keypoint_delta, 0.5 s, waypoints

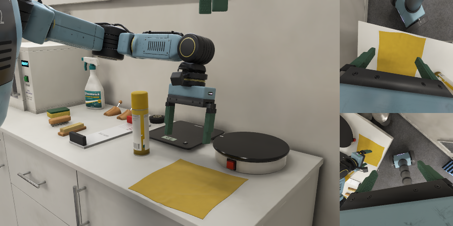R 65 -27 517, 0 100 0, 6 0 -100, 110. L 39 265 743, -12 98 -18, -74 4 67, 110. Camera 432, 0 27 96, 100 1 0

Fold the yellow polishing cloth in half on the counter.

R500500500 L513502431582500583453513505
